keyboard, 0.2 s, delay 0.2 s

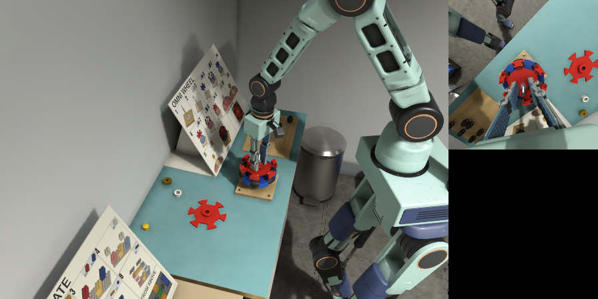R 110 890 996, 0 100 0, -69 0 -73, 27. Base. Camera 996, 0 65 76, 100 0 0

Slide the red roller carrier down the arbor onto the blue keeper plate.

> x27
